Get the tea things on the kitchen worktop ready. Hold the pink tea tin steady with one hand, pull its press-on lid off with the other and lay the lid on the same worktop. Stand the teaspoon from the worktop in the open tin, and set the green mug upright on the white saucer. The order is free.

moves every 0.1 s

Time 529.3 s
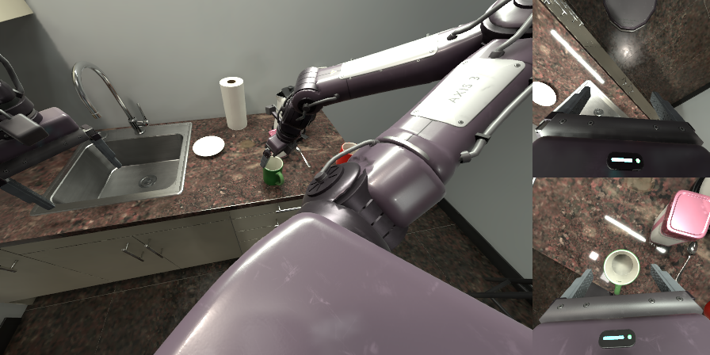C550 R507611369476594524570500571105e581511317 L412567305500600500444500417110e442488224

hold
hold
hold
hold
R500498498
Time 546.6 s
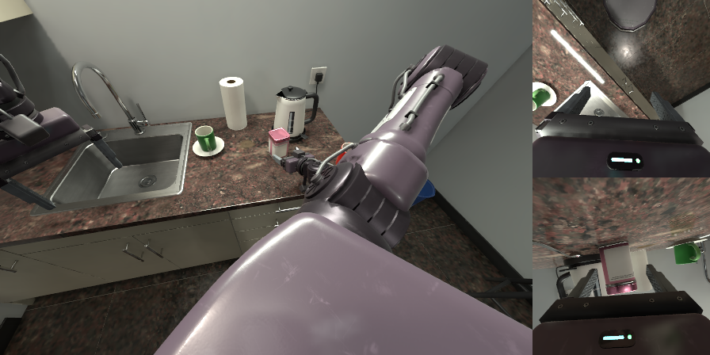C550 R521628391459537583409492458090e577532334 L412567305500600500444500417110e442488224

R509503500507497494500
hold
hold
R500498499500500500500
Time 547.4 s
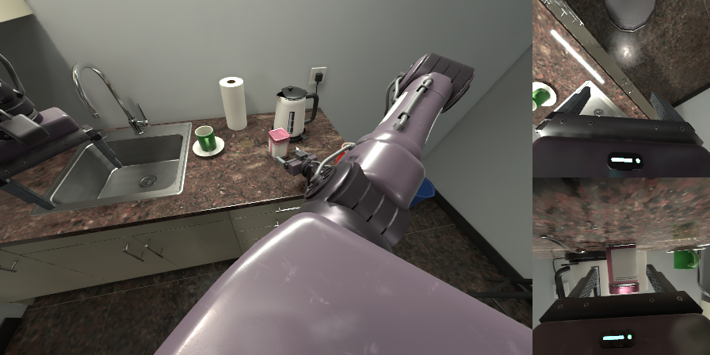C550 R523629392458534584410500455090e576535336 L412567305500600500444500417110e442488224

R490504515
R487506522
R486507525
R487507525
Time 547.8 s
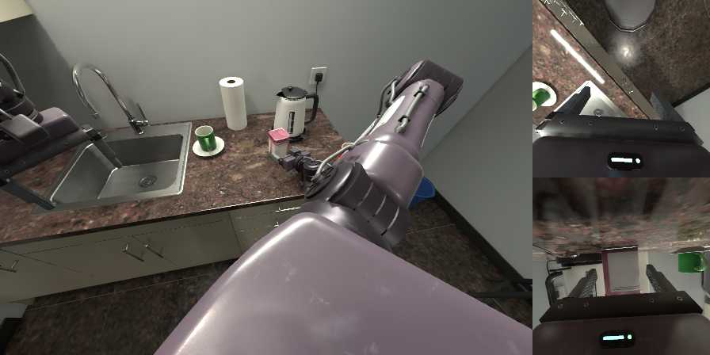C550 R518631400458534584410500455090e575539337 L412567305500600500444500417110e442488224

R490506522
R492504516500500500460
R495501509500500500460
R497500504500500500460
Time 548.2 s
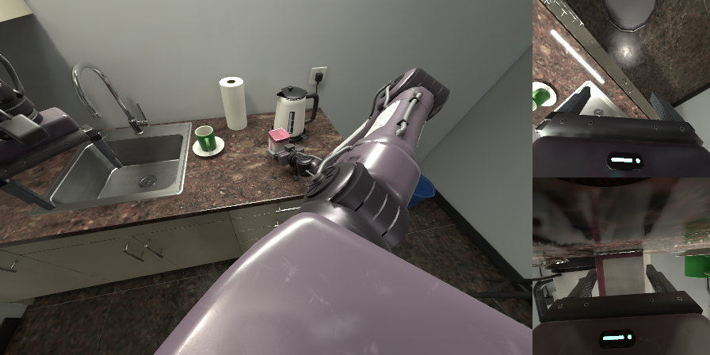C550 R514634410458534584410500455090e574542338 L412567304500600500444500417110e442488224

hold
hold
hold
hold
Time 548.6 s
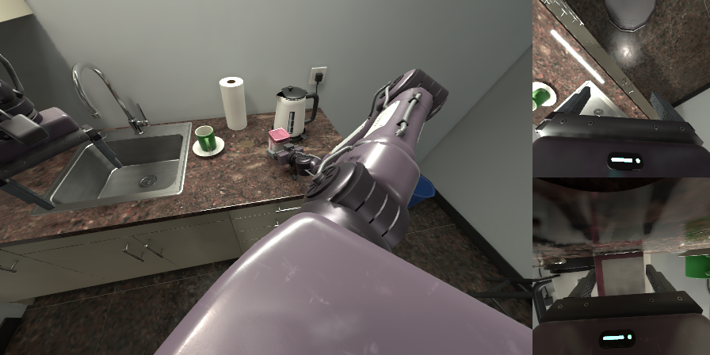C550 R513634410458534584410500455089e574542339 L412567304500600500444500417110e442488224

R500499499500500500460
R500499499500500500490
R500499499500500500490
R501499499500500500490
hold
R500499498 L501499498500499500489
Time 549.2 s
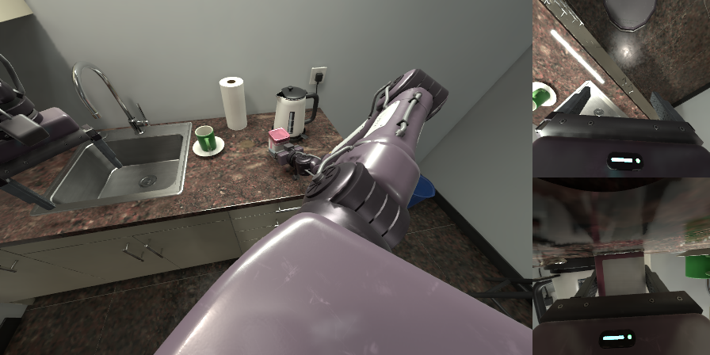C550 R514634410458534584410500455074e574542339 L412567304500600500444500417110e442488224

R499496497 L507498498502497499500
R497493495500499500500 L514497499503493499500
R491490489499496499500 L524495499505487498500
R483489480498493498500e505493494 L534493499507482496500
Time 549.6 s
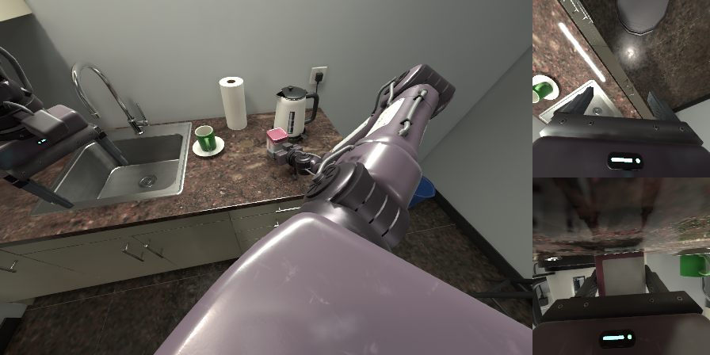C550 R511632407455536582412500452074e575540337 L420566305502600506457506410099e441486220

R474490469498489498500e505495494 L543493500509477493500
R465492460498486499500 L548495503510474491500
R459496454497483498500 L545500509510472490500
R455498451498481499500 L539508517509472488500
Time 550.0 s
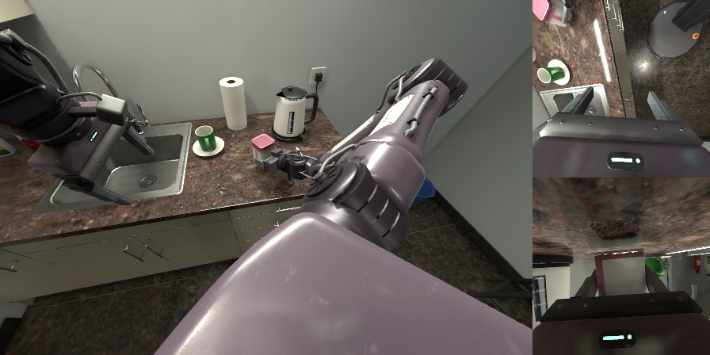C550 R494630390439541568425501433074e576537336 L440565309510597523497523403099e431487212

R454499450499480501500 L532518526508472487500
R455499450500480502500 L526525532508472486500
R457499451502482502500 L523529535508473484500
R460500453502483503500 L521532537508474483500
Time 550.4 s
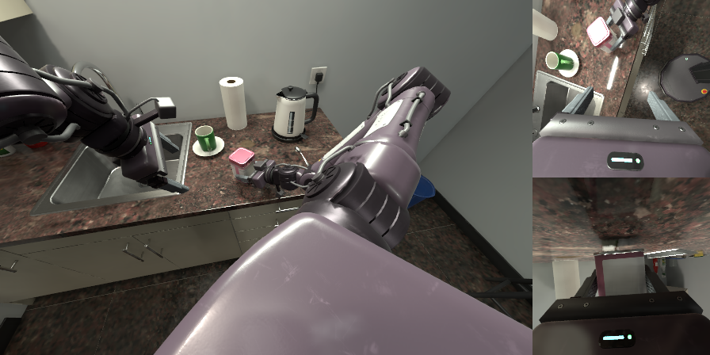C550 R475630368422539549447500415074e574542338 L451577323518590539543529414099e421498219

R467502461502486504500 L520533538507474482500
R477505472502490504500 L519533538506475481500
R487507482501494502500 L520533537506476481500
R494508491501497501500 L519532536506477480500
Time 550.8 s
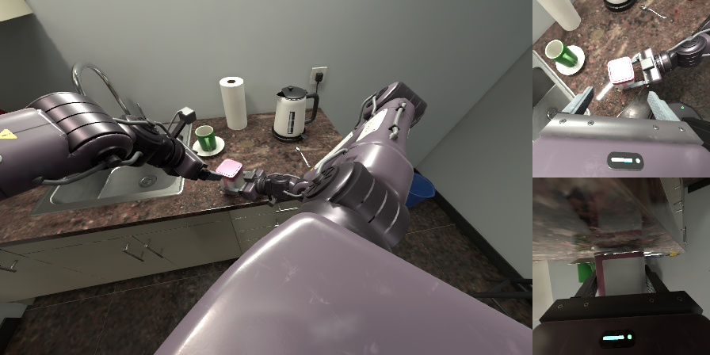C550 R466633358414535538459500409074e571549341 L460591341525580555578517440099e416515232

R498505496 L516528532505481482500
R500502497 L513523526504485484500
L510516518503489488500
L506510511502493493500
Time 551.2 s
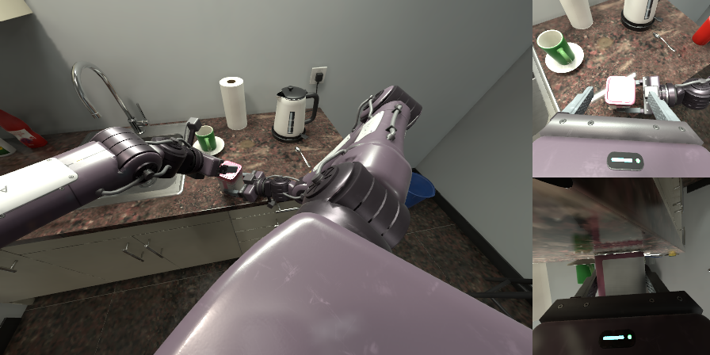C550 R466634357414534538459500409074e570551342 L465601351529571564591501458099e415531239

L503504505501497497500
L501501500500499499500
hold
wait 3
L500499498
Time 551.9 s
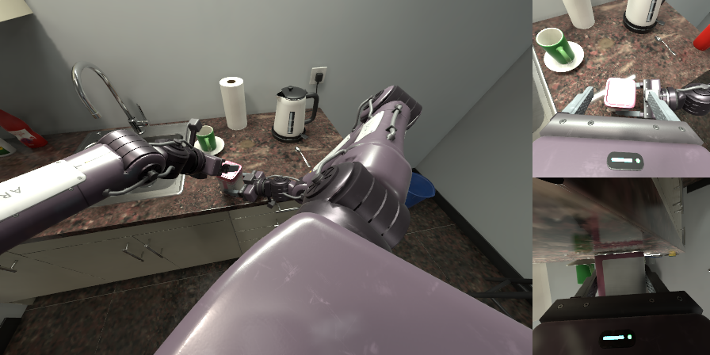C550 R466634358414534538459500409074e570551342 L465601353529571564592500460099e415533240

L501498497
hold
L500499498
hold
hold
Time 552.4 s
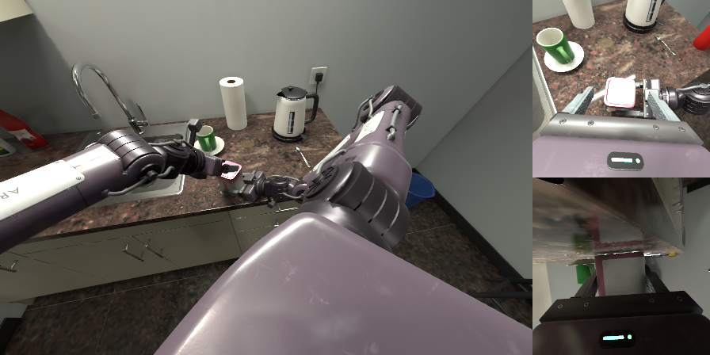C550 R466634358414534538459500409074e570551342 L465601352529571564592500460099e415533240

L502504500
L503511503
L504519506
L504525508
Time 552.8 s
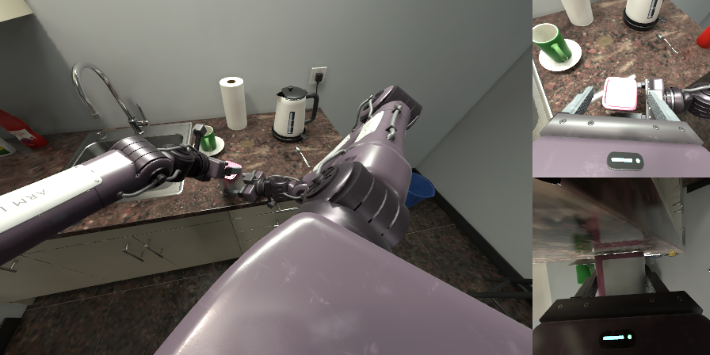C550 R466634358414534538459500409074e570552342 L466608355529571564591500460099e416536242

L504525508
L504520506501500500460
L503513503501500500460
R500500499 L502506501500500500460
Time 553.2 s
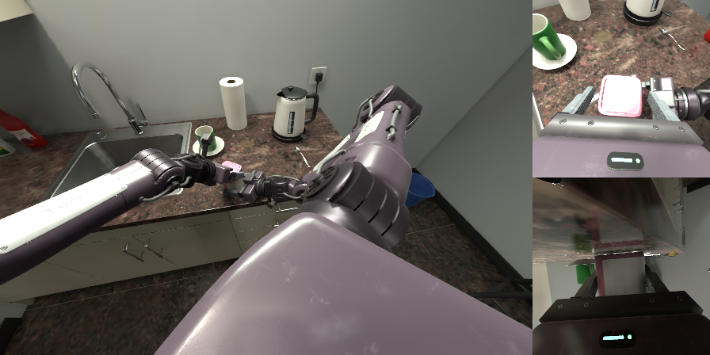C550 R466634358414534538459500409074e570551342 L468616358529571565591500460099e419542246

hold
L500500499500500500460
L500500498500500500460
L500500498500500500490
L500500498500500500490
L500500498500500500490
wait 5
R500502499 L500497498
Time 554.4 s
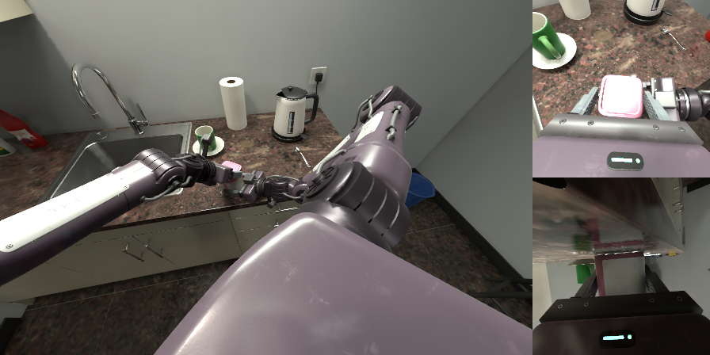C550 R466634358414534538459500409074e570552342 L467616358529571565592500460081e420542246

R500504499 L500494498
R501505499 L501492498
R501507499 L501489499
L500492499
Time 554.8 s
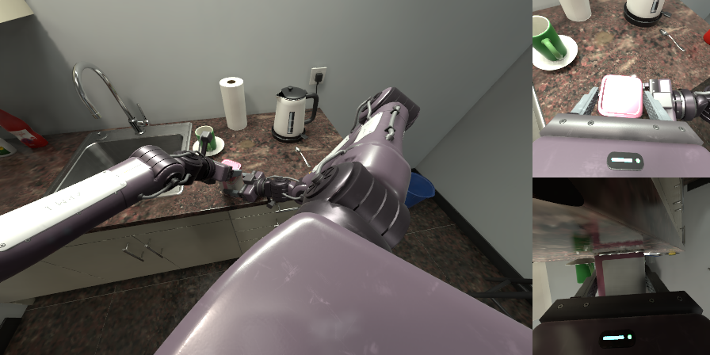C550 R465634358414533538459500409074e569552343 L467613358529571565592500460081e419541247

L501492500
L501492499
L500493499
L499496500
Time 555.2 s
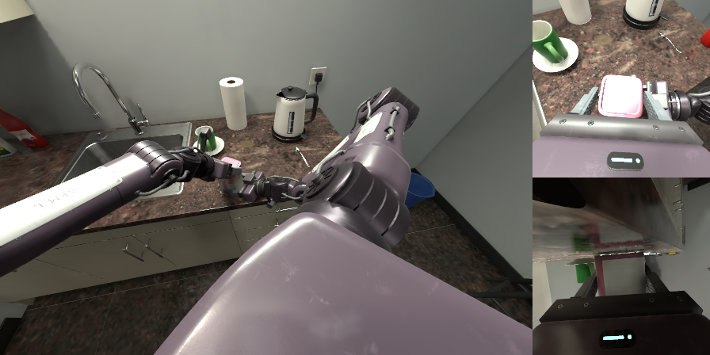C550 R465634358414533538459500409074e569553343 L467611358529571564591500460081e419540246

hold
hold
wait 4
L499500500
hold
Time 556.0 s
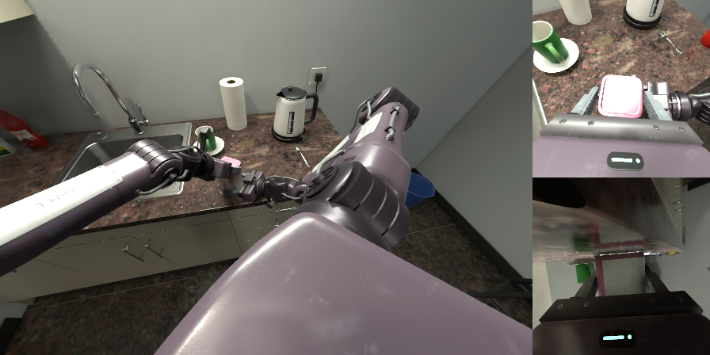C550 R465634358414533538459500409074e569553343 L467611359529571565592500460081e419540247

L500500499
hold
L500499499
R501506499 L500495499
R501505499 L500489499
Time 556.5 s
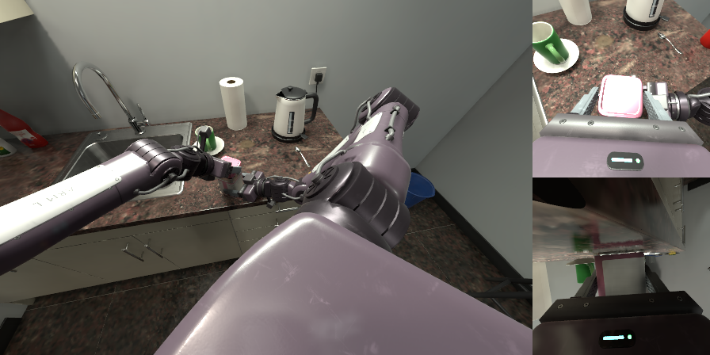C550 R465634358414533538459500409074e569553343 L467609358529571565591500460081e419539246

R502501500500500499500 L500485499
R503497502500501499500 L500483499
R509491509499504498500 L498483499
R517487516499507498500 L496486498
